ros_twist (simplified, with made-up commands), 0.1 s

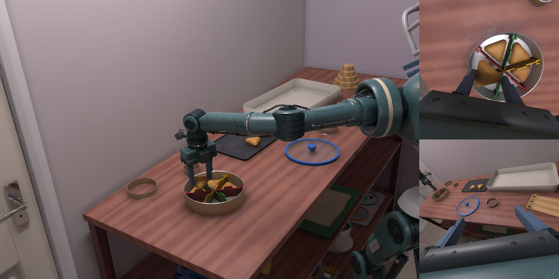R 444 -132 269, 32 83 -45, 91 -40 -9, 110. L 136 760 101, 1 0 -100, 40 -92 0, 56. Base. Camera -1124 879 864, 89 -11 -44, -16 -98 -7

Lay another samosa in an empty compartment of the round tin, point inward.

right_twist: {linear: {x: 0.000, y: 0.000, z: 0.000}, angular: {x: 0.00, y: 0.00, z: 0.00}}
right_gripper: {position: 0.110}
left_twist: {linear: {x: -0.033, y: 0.022, z: -0.039}, angular: {x: 0.00, y: -0.02, z: 0.09}}
left_gripper: {position: 0.056}
cmd_vel: {linear: {x: 0.000, y: 0.000}, angular: {z: 0.00}}
